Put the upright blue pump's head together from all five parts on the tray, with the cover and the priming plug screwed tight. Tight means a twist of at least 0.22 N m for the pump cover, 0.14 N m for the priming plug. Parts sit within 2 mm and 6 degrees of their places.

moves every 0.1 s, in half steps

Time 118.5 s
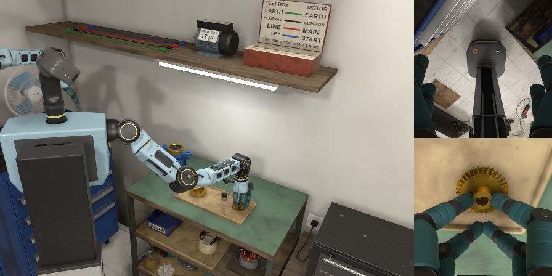C528 R552755573512599494546500589016t518483631i519516631m481506630r481494630e484695531 L343659623500600500598500522112t519566631i519434631m481434631r481566631e304598557

R499494497
hold
R498490499
R497480498
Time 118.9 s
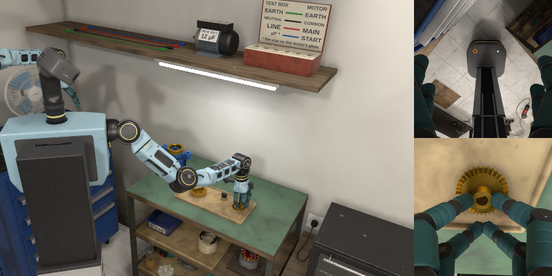C528 R553754573512599494545500589016t518483631i519515631m481506630r481494630e484695530 L343659623500600500598500522112t519566631i519434631m481434631r481566631e304598557

R496466500
R486446508500498500500
R473426521500496500500
R445418544500486500500
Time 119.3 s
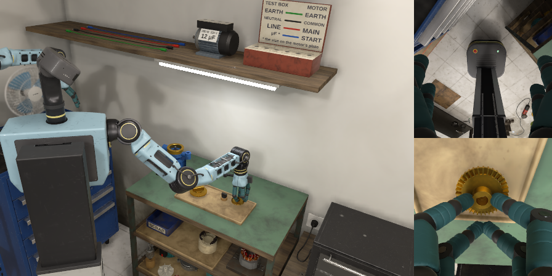C528 R550746575513599494544500590016t518483631i519515631m481506630r481494630e484695529 L343659623500600500598500522112t519566631i519434631m481434631r481566631e304598557

R421418565500474500500
R405420581499456502500
R396422587499436502500
R394424588499414502500
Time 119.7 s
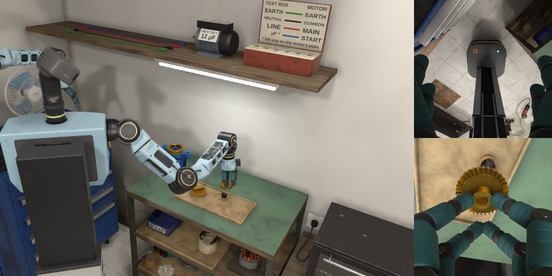C528 R536733588515599497519500598016t518483631i519515631m481506630r481494630e484695528 L343659623500600500598500522112t519566631i519434631m481434631r481566631e304598557

R393424589501396503500e527468502
R391424588500380504500e538452507
R391426588500368504500e542446516
R390430590500362504500
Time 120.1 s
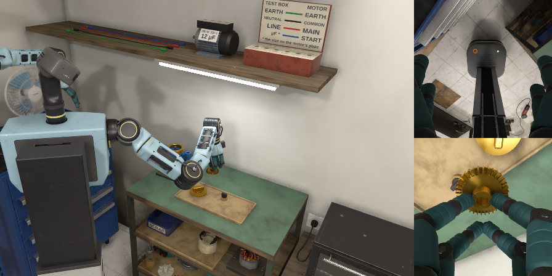C528 R519721603513599506455501589016t518483631i519515631m481506630r481494630e489689529 L343659623500600500598500522112t519566631i519434631m481434631r481566631e304598557

R388434594500358504500
R384442596501358503500
R383454598501358503500
R382468599501360503500
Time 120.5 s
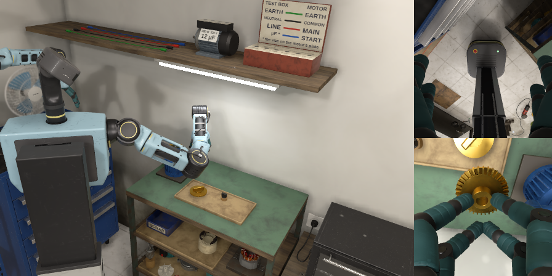C528 R500713620505599512405501531016t518483631i519515631m481506630r481494630e494681537 L343659623500600500598500522112t519566631i519434631m481434631r481566631e304598557

R381480601501362503500
R380492603501372503500e523398598
R381498601502384504500
R390502593502404504500
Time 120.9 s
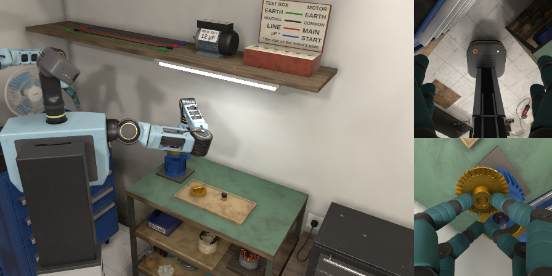C528 R480712637495599511408500461016t518483631i519515631m481506630r481494630e498665553 L343659623500600500598500522112t519566631i519434631m481434631r481566631e304598557

R404502582502424504500
R426500565503446502500
R444498550503466502500
R464498532503480502500
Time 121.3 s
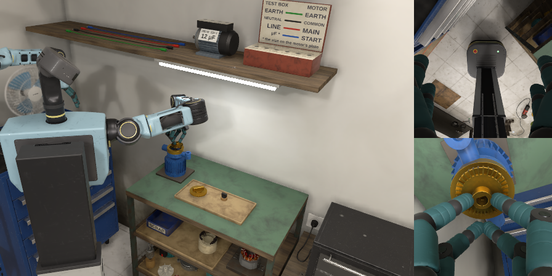C528 R468713647492599509424499435016t518483631i519515631m481506630r481494630e494640569 L342659624500600500598500522112t519566631i519434631m481434631r481566631e304598557

hold
hold
R497496501
hold
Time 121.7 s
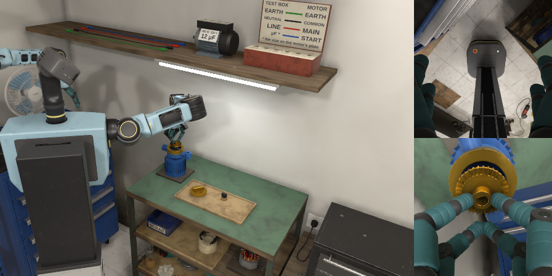C528 R467713649491599510426499433016t518483631i519515631m481506630r481494630e492638572 L343659623500600500598500522112t519566631i519434631m481434631r481566631e304598557

hold
R497498498
R497502498
R498508496503498499500
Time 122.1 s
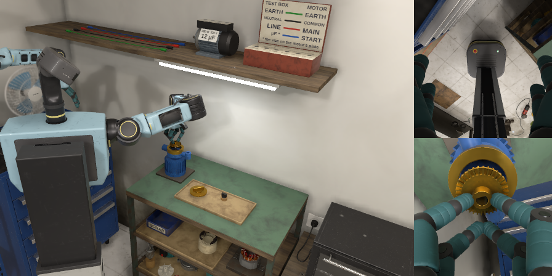C528 R467713649491599510426500433016t518483631i519515631m481506630r481494630e492637573 L343659623500600500598500522112t519566631i519434631m481434631r481566631e304598557

R496510495
R496510495
R498510496
R499510497
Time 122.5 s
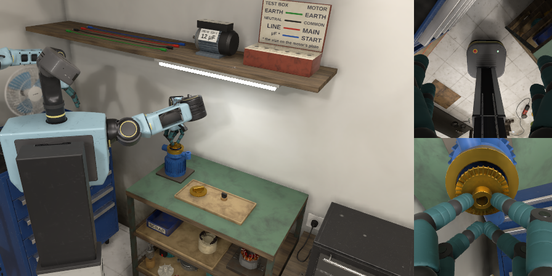C528 R466715649491599511426500432016t518483631i519515631m481506630r481494630e492638573 L343659623500600500598500522112t519566631i519434631m481434631r481566631e304598557

R499510497
R499510497
R498512496
R498512496
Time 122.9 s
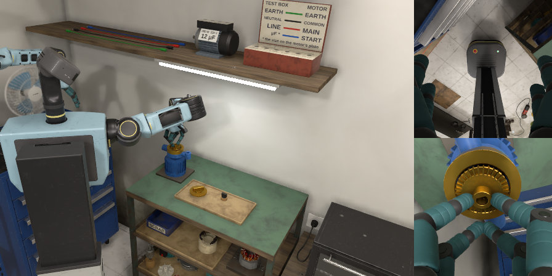C528 R466718649491599511426500432016t518483631i519515631m481506630r481494630e491638573 L343659623500600500598500522112t519566631i519434631m481434631r481566631e304598557

R498510496
R499508497
hold
hold
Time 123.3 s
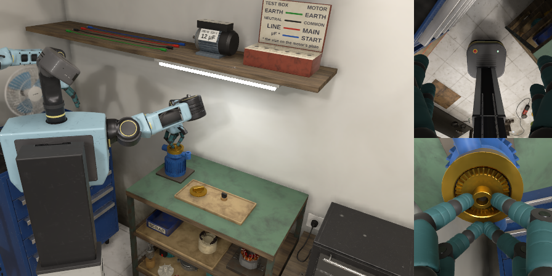C528 R466720649491599511426500432016t519483631i519515631m481506630r481494630e491638574 L343659623500600500598500522112t519566631i519434631m481434631r481566631e304598557

hold
Rt500507498i500489496m500490495r500510495
R498496496t500502500i500496499m500497499r500503499
R498492496t500499500i500501500m500501500r500499500
R498486496t500497500i500503500m500503500r500497500
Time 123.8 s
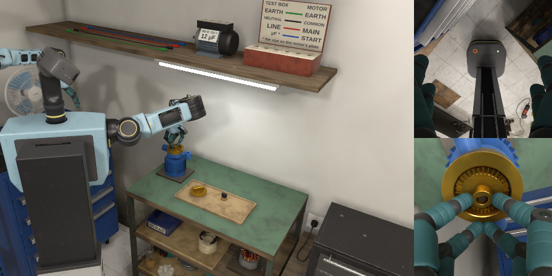C528 R466719649491599511426500432019t519482631i519517631m481507631r481493631e491638574 L343659623500600500598500522112t519566631i519434631m481434631r481566631e304598557

R502466492500502500500t500495500i500505500m500505500r500495500
R510450480500510500500t500494500i500506500m500514500r500485500
R534452451498526499500t500497500m500514500
R552468417497544498500e545654401
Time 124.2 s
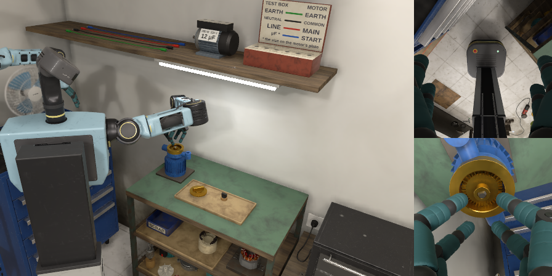C528 R469713647492599511423501436029t519477631i519522631m481518631r481482631e494641568 L342659624500600500598500522112t519566631i519434631m481434631r481566631e304598557

R568486391494568499500m500505500r500495500e527706385
R580498378492592498500
R592508371490614497500
R594520367486630496500e479596392
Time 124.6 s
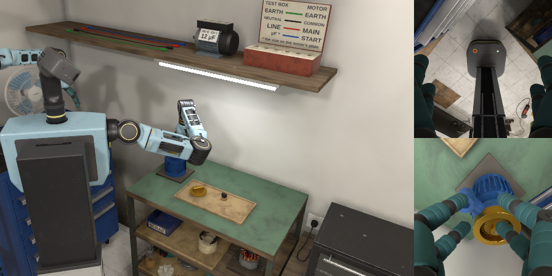C528 R483712627497599512401499484030t519477631i519523631m481523631r481477631e497673549 L343659623500600500598500522112t519566631i519434631m481434631r481566631e304598557

R589542371485640498500e482554394
R584566380484642500500e483532401
R574596397487640502500e476532416
R560618415489632503500
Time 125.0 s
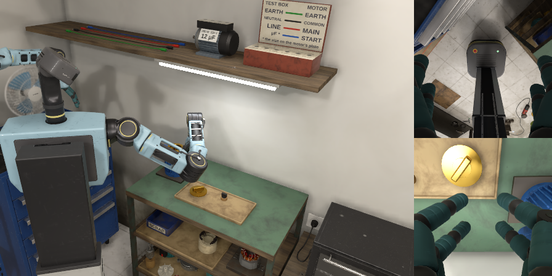C528 R496723609501600505419498558030t519477631i519523631m481523631r481477631e493682532 L343659623500600500598500522112t519566631i519434631m481434631r481566631e304598557

R544626435491614504500
R530622450493592503500
R517604468496566502500
R510580480497546501500
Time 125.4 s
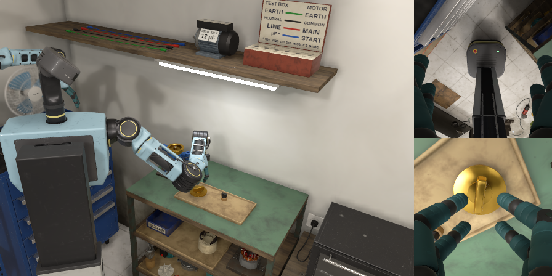C528 R501741602500600501454499589030t519477631i519523631m481523631r481477631e488689526 L343659623500600500598500522112t519566631i519434631m481434631r481566631e304598557

R504550489
R501524494500512500500
hold
hold
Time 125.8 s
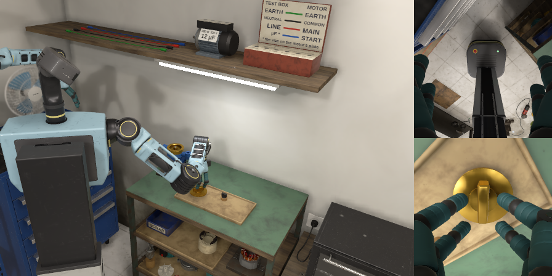C528 R502747601500600500464500593030t519477631i519523631m481523631r481477631e486691526 L343659623500600500598500522112t519566631i519434631m481434631r481566631e304598557

hold
R497504498500504500500
R495512497500506500500
R495520497500506500500
R497524498
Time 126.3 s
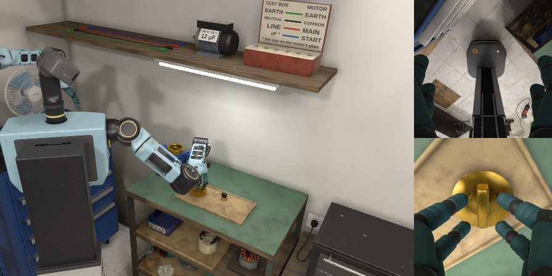C528 R501750601500600500467500594030t519477631i519523631m481523631r481477631e486691526 L343659623500600500598500522112t519566631i519434631m481434631r481566631e304598557

R498524496501502498500
R499520497
hold
hold
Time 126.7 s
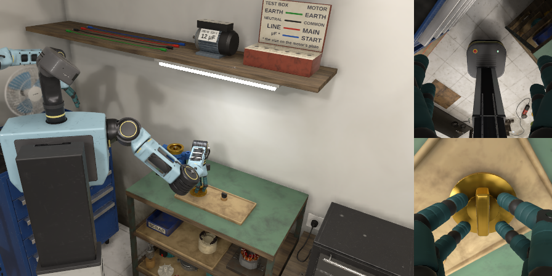C528 R501753601500600500468500595030t519477631i519523631m481523631r481477631e485692526 L343659623500600500598500522112t519566631i519434631m481434631r481566631e304598557

hold
hold
R498500499t500505500i500495500m500496500r500505500
hold
Rt500505500i500495500m500496500r500505500
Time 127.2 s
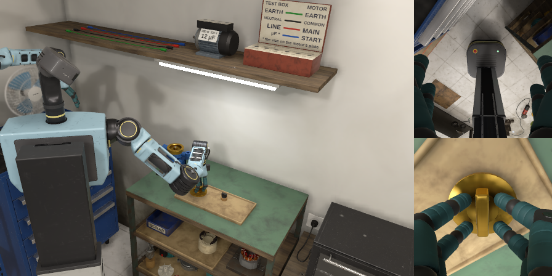C528 R501753601500600500468500595022t519481631i519519631m481520631r481481631e485692526 L343659623500600500598500522112t519566631i519434631m481434631r481566631e304598557

R498500496t500505500i500495500m500496500r500505500
Rt500505500i500495500m500496500r500505500
Rt500505500i500495500m500496500r500505500
Rt500505500i500495500m500496500r500505500
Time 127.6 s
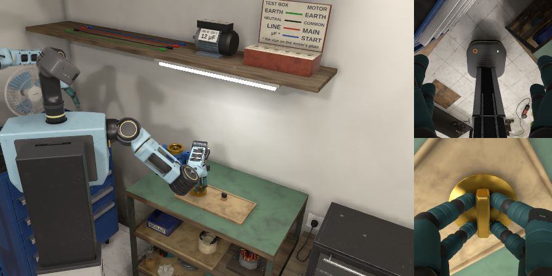C528 R501753601500600500468500595012t519486631i519514631m481516631r481486631e485692526 L343659623500600500598500522112t519566631i519434631m481434631r481566631e304598557

Rt500499500i500499500m500496500r500505500
Rt500499500m500498501r500500499
Rt500509497i500487495m500489496r500512495
Rt500517493i500476488m500478489r500523488
Rt500522489i500469481m500470482r500532481
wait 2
R498484499
R498466499
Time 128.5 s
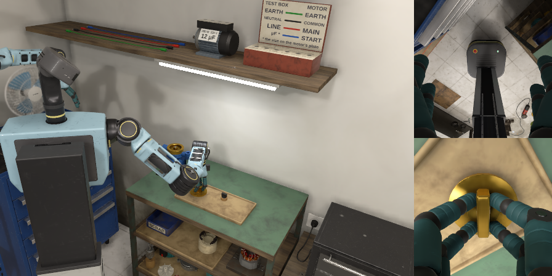C528 R501753601500600500468500595009t519488631i519513631m481514631r481487631e485692526 L343659623500600500598500522112t519566631i519434631m481434631r481566631e304598557

R496440502500498500500
R494416506500492500500
R488394512500472500500
R484382519500444500500
